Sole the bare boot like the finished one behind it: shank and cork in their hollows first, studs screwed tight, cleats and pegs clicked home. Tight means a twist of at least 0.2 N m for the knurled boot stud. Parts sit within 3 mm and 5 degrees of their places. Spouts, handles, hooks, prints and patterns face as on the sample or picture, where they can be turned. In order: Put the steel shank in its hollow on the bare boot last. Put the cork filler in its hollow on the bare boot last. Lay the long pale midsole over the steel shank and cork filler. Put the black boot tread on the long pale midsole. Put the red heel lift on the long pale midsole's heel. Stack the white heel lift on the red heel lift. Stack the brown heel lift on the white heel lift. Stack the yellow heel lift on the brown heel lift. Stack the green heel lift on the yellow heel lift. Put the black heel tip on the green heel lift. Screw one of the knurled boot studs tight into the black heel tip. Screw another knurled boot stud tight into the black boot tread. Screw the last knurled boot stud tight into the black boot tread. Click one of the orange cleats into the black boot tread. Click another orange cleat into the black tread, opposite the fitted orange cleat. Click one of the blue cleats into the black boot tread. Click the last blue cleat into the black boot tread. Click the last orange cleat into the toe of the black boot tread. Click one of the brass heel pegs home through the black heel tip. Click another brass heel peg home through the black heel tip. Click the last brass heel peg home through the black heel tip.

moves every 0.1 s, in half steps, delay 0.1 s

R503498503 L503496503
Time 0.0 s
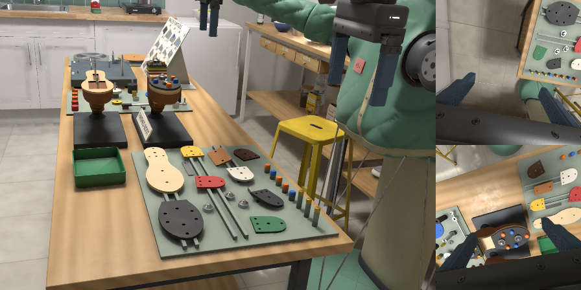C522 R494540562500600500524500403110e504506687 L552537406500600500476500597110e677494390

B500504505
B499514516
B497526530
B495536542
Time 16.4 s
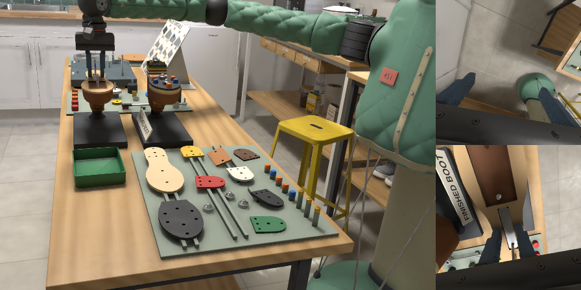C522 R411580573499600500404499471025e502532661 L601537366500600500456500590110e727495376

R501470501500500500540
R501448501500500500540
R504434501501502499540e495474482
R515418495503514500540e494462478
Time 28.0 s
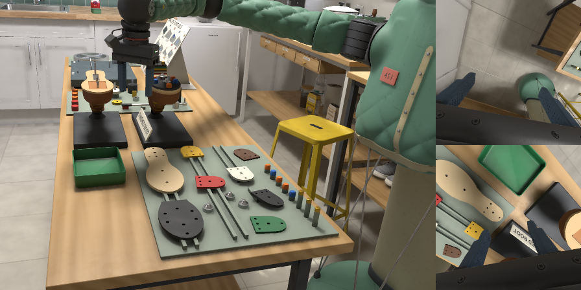C522 R451579520499600500404499527064e494525639 L601537365500600500456500590110e727495376

R552598456500444500500
R552596459500448500500
R540576466499462501500
R533562473497472500500
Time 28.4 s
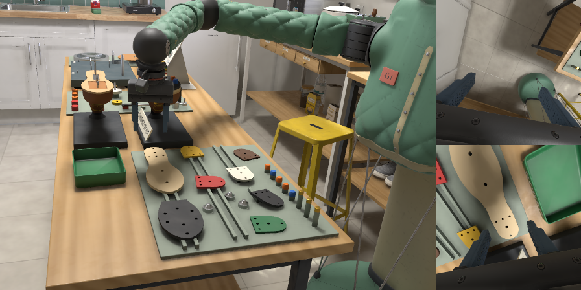C522 R462600509500600501401500485064e491533632 L601537365500600500456500590110e727495376

R521538484499484499500
R512522493
R507510498
hold
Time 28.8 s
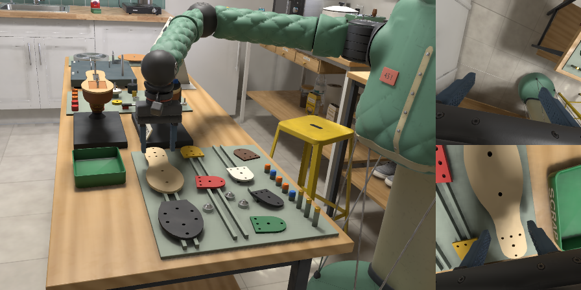C522 R467611505500600500404500471064e490538628 L601537366500600500456500590110e727495376

hold
hold
R500506503
R499518501
R500526500
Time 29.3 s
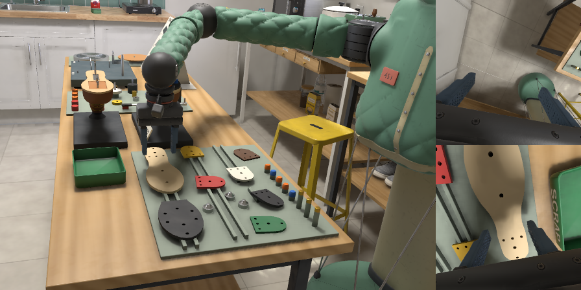C522 R467612505500600500404500472064e490539628 L601537366500600500456500590110e727495376

R501524501
R501520501e497508483
R500514503
R501506501
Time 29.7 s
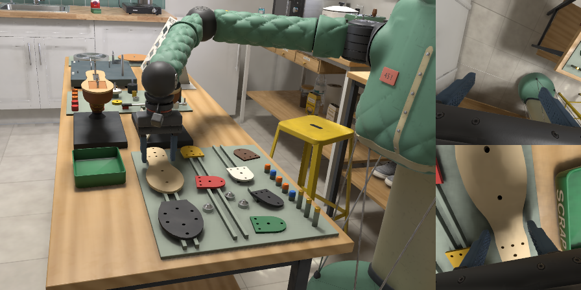C522 R467617504500600500404500472064e490541627 L601537366500600500456500590110e727494376

hold
hold
R500496503499498501482
hold
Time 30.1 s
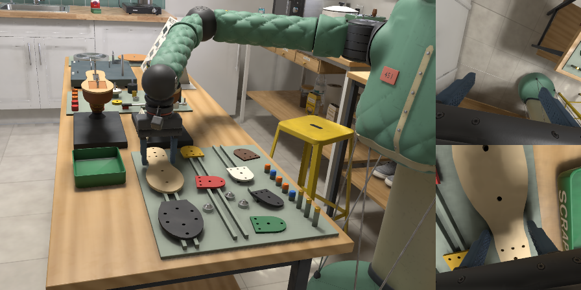C522 R467618504500600500404500472064e490541627 L601537366500600500456500590110e727494376

R500498503500500500500
hold
hold
R503498503500500500492
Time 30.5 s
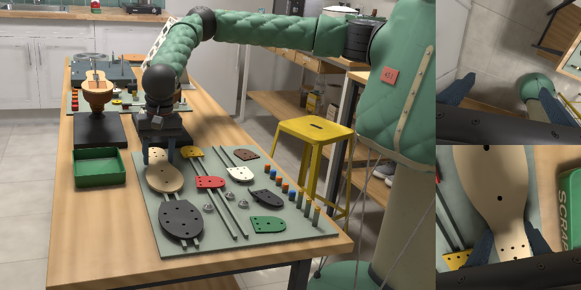C522 R467618504500600500404500471054e490541628 L601537366500600500456500590110e727494376

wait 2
R500498503
R500496503
R500486503
R500472503
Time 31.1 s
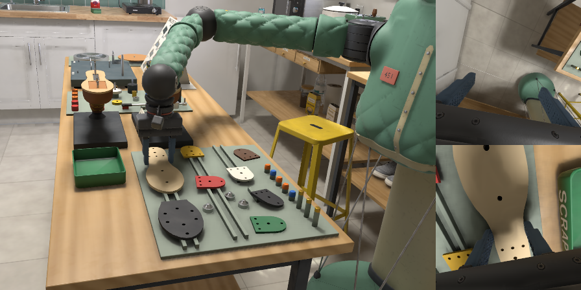C522 R467617505500600500404500471054e490541628 L601537366500600500456500590110e727494376

R500456503
R499442504
R493424510
R489410517
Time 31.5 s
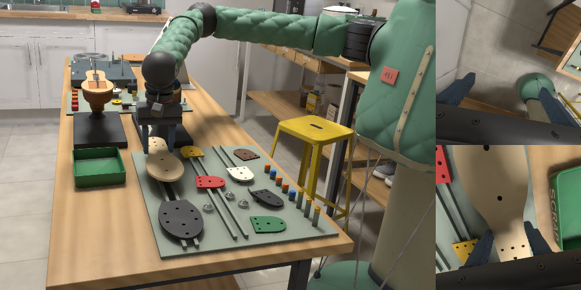C522 R467609505500600500404500471054e490538629 L601537366500600500456500590110e727494376

R484392523e506454511
R481378526
R481374526
R480378528
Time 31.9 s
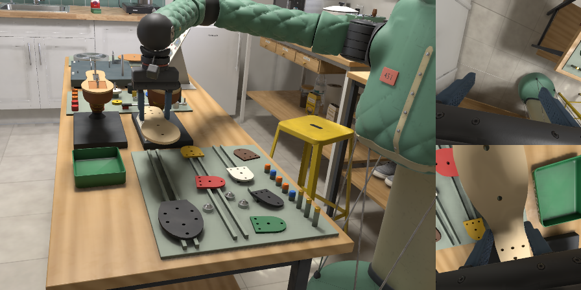C522 R463583510500600500404500471054e492526634 L601537366500600500456500590110e727495376

R469390539
R458410554e511468521
R439434574e514478535
R427458590
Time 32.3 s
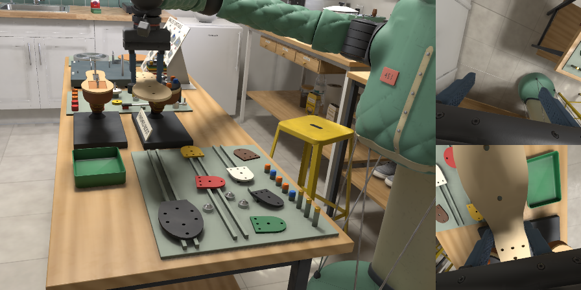C522 R454564520500600500404500471054e495519640 L601537365500600500456500590110e727495376

R421476596
R421480596
R421484596
R420488597e511504529
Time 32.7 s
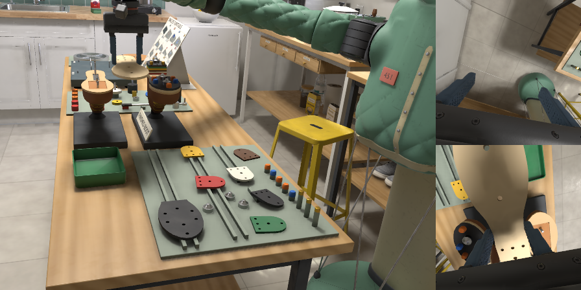C522 R439560538500600500404500471054e498520648 L600537366500600500456500590110e727495376

R421494599e511504527
R423498597e508510521
R428510589e502514510
R433522580e500514506
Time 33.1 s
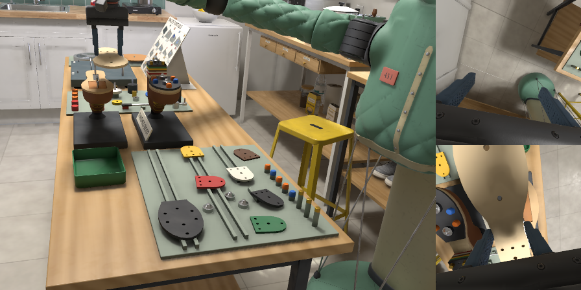C522 R423560558500600500404500471054e501521656 L601537366500600500456500590110e727495376

R447530565
R462530549
R476522532
R487510520
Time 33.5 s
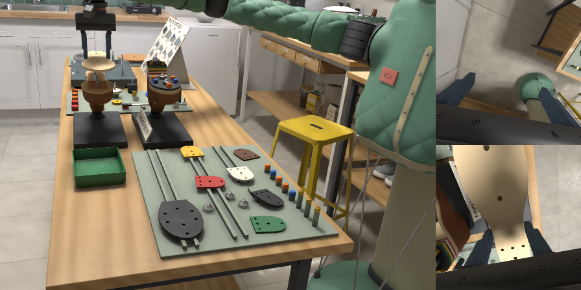C522 R412566570500600500404500471054e502524659 L600537366500600500456500590110e727495376

R495502509
R500498503
hold
hold
hold
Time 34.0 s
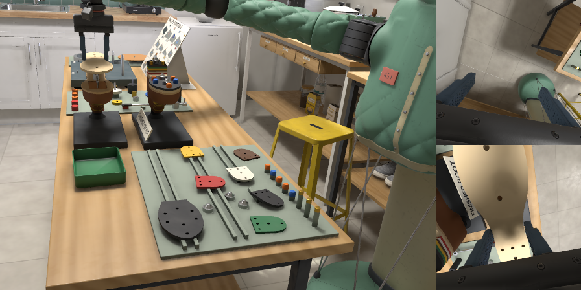C522 R411567572500600500404500471054e502525660 L600537366500600500456500590110e727495376

hold
hold
R503496500
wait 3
R503504503499498501500
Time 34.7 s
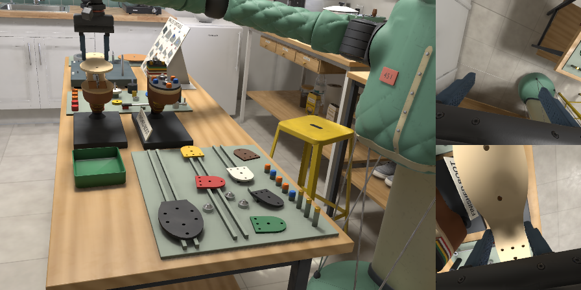C522 R411567572500600500404500471054e502525660 L601537366500600500456500590110e727495376

R503510503
R502512504
R500510503
R501512501
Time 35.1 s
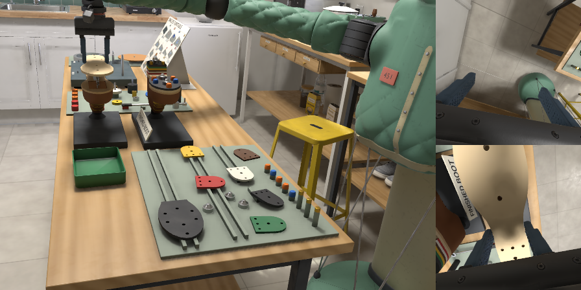C522 R411570572499600500405499470054e502526660 L601537366500600500456500590110e727495376

R501514501
R501516501
R501518501
R501516501
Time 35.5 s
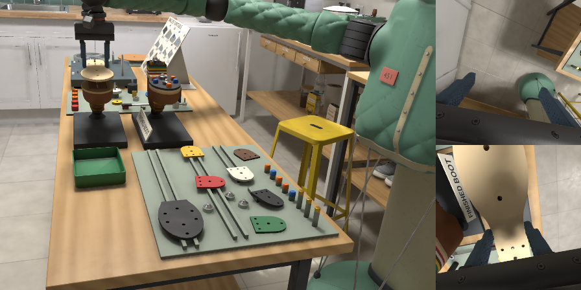C522 R411574572499600500405499470054e502528661 L601537366500600500456500590110e727495376

R503514503
R503516503
R503520503
R501518501
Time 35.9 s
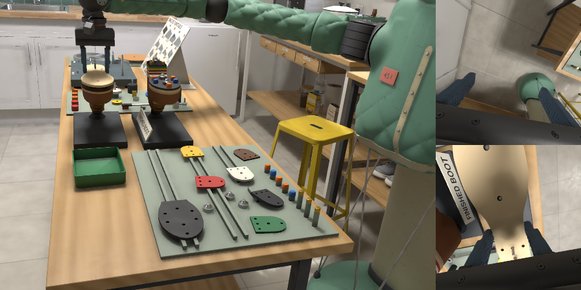C522 R411578572499600500404499471054e502529661 L601537366500600500456500590110e727495376

R501512501500500500510
R501504501500500500509
hold
hold
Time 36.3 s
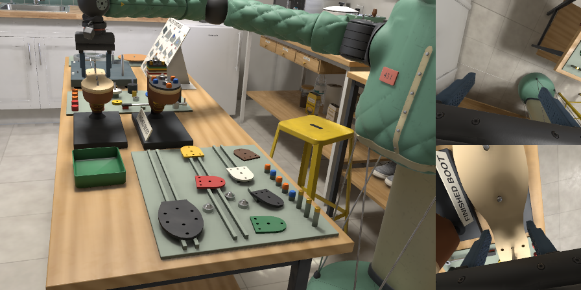C522 R411580572499600500404499470063e502530661 L600537366500600500456500590110e727495376

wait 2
R501484501
R501468501
R501448501
R503434500499500501537e494472480
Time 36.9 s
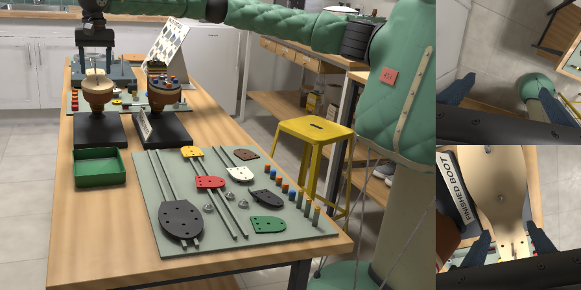C522 R411576572499600500404499470063e502529661 L600537366500600500456500590110e727495376

R508424491
R518420475
R536444441
R555474409
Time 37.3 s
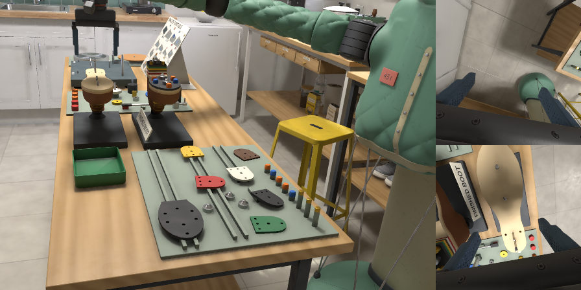C522 R414560565499600499404498470100e501522658 L601537366500600500456500590110e727495376

R566498392501500499500
R568508386e475494439
R566514392e477492437
R567516393
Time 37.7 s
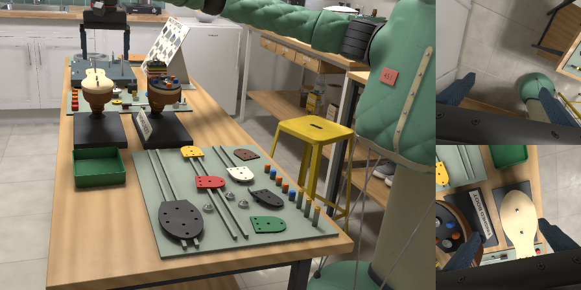C522 R426561545499600500404499470100e498521650 L600537365500600500456500590110e727495376

R569524392
R566526392
R562534396
R562540396e479510420
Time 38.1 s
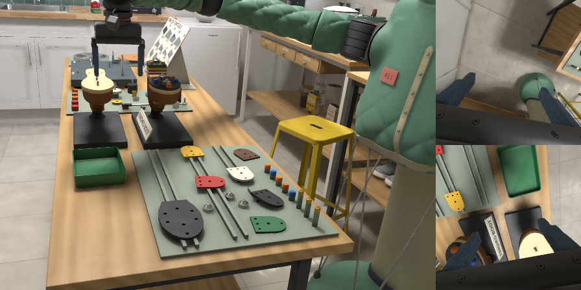C522 R440567521499600500404499471100e494521638 L601537365500600500456500590110e727495376

R562548399
R562550399
R560554403
R560554403
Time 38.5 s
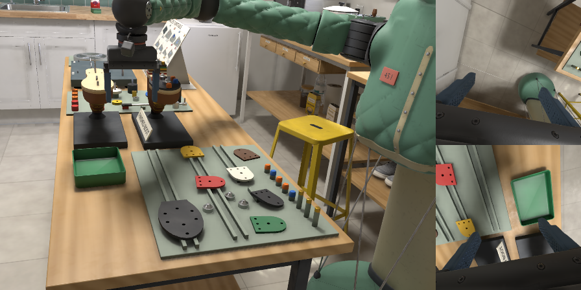C522 R452577499499600500404499471100e490523623 L601537365500600500456500590110e727495376

R562554402e488522399
R560554400e492520397
R562552399
R559552402500502500500
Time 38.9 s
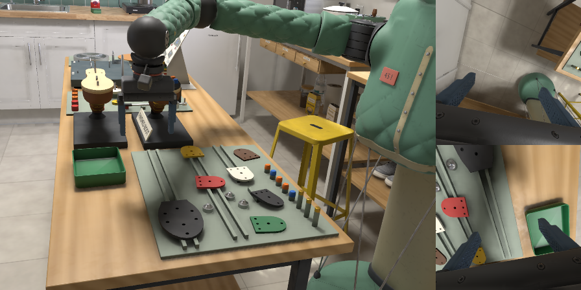C522 R466591475499600500404499471100e488528600 L601537365500600500456500590110e727495376

R560554400
R560556400
R558550406
R555548412
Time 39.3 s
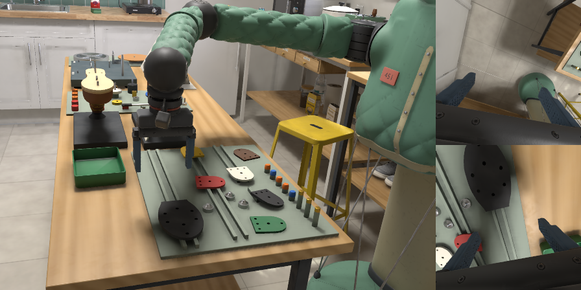C522 R477601456500600501404500471100e488533585 L601537365500600500456500590110e727494376

R544538429
R535530448e515522434
R523520464e513516451
R513508480e510510463
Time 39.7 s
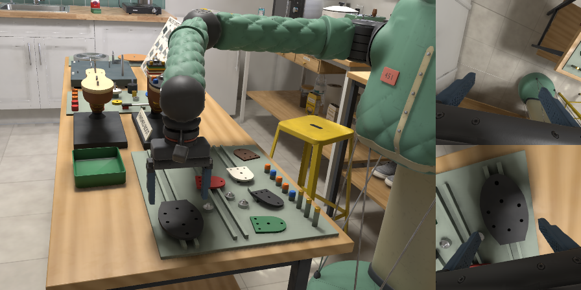C522 R485610442499600501404500471100e491538569 L601537365500600500456500590110e727494376

R508502491
hold
hold
hold
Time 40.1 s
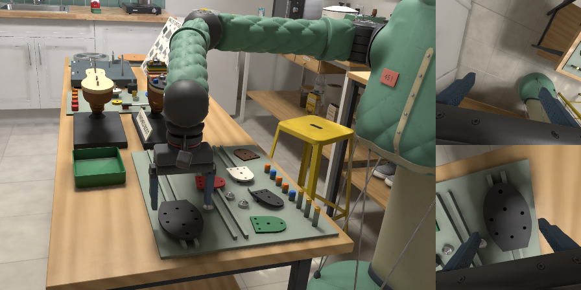C522 R487611440499600500404499471100e492538566 L601537366500600500456500590110e727494376

R500498503
hold
R500498503
R499498504
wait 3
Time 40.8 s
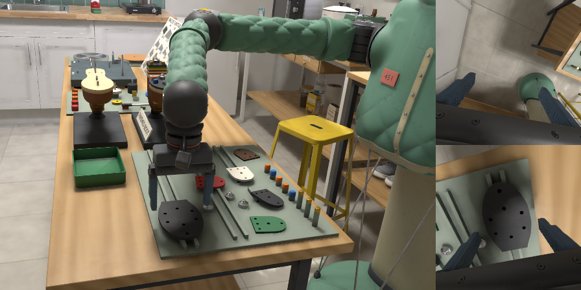C522 R486611440499600500404499471100e492538566 L601537366500600500456500590110e727495376

R502506504
R503516503499500499500
R501524501
R500524503
R500522503
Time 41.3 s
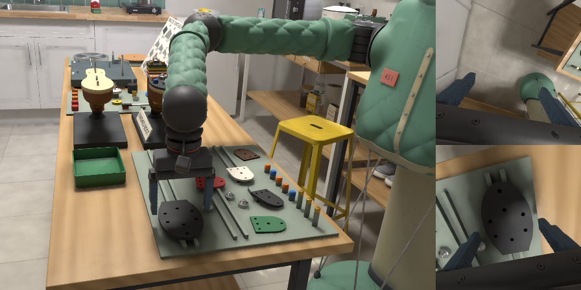C522 R486615440500600500404500471100e492541566 L601537366500600500456500590110e727495376

R502516504
R501508501
hold
hold
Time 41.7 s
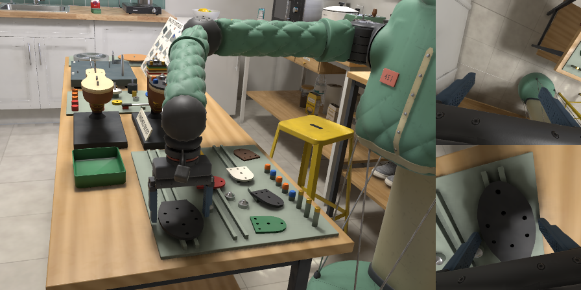C522 R486618440500600500404500471100e492542566 L601537366500600500456500590110e727495376

R502496504500500500483
hold
hold
hold
hold
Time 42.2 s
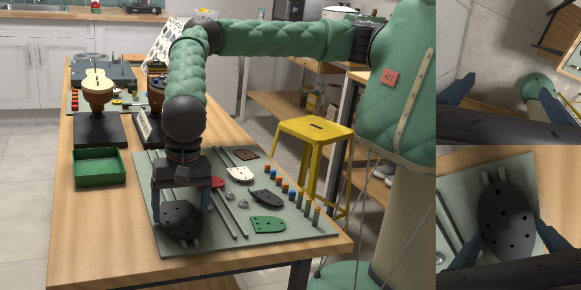C522 R486618440500600500404500471089e492542566 L601537366500600500456500590110e727495376

hold
R501496501500500500493
hold
hold
R500496503499500501504
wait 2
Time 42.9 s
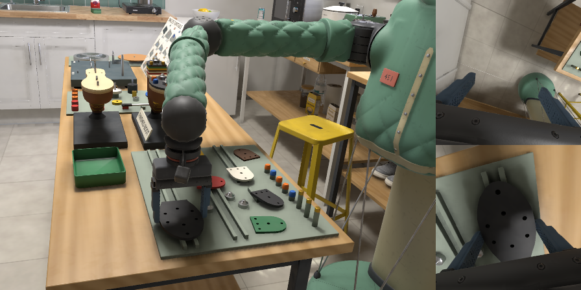C522 R486618440500600500404500471089e492542566 L601537365500600500456500590110e727495376

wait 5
R503496503
hold
hold
hold
R500482503
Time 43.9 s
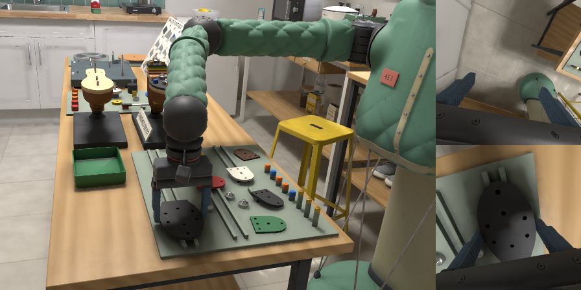C522 R486618440500600500404499471089e492542566 L601537366500600500456500590110e727495376

R500468503
R497456509
R492450517
R474446542
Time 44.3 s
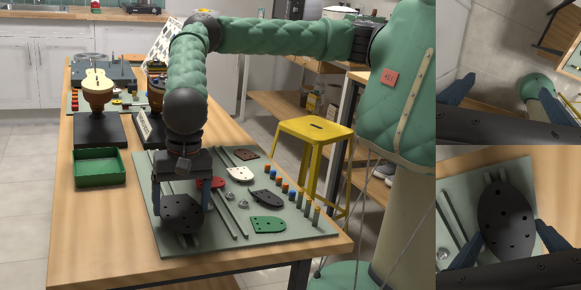C522 R486612441499600500404499471089e491538568 L601537365500600500456500590110e727495376

R460446566
R448444588
R441438598
R438436601
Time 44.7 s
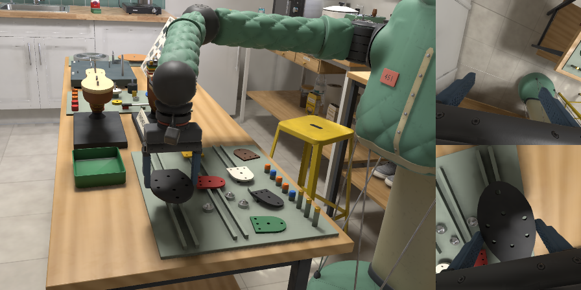C522 R479603452499600499404499471089e489535579 L601537366500600500456500590110e727495376

R440438600e495472575
R440438600
R441436598
R440440600
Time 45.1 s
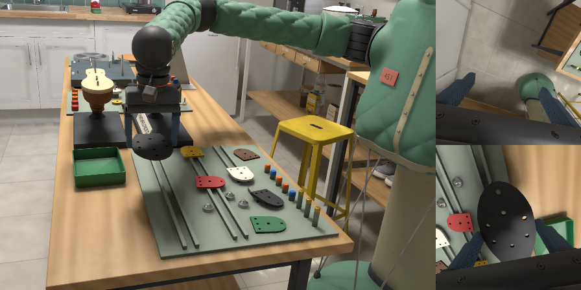C522 R466590473499600499404499471089e488528599 L601537366500600500456500590110e727495376

R440438597
R441438598
R440438600e509480561
R440442600
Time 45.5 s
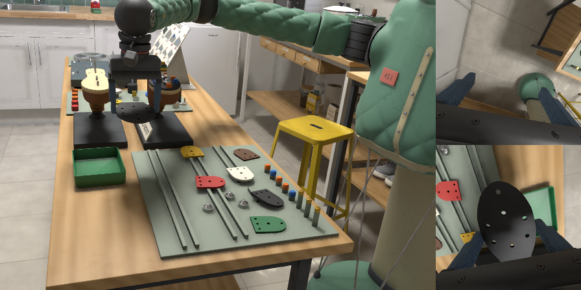C522 R451576496500600499404500471089e490523620 L601537366500600500456500590110e727495376

R437446603
R434460608
R433470607
R433484610e513502551
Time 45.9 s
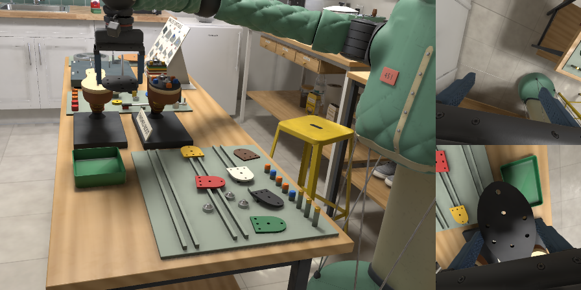C522 R438566518500600499404500471089e493521634 L601537366500600500456500590110e727495376

R431496611
R437510605
R442522597
R454528575
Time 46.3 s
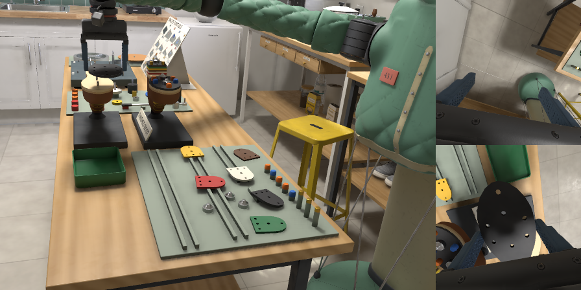C522 R425566538500600499404500471089e496522644 L601537366500600500456500590110e727495376

R466530556
R479524537
R489514523
R496504513
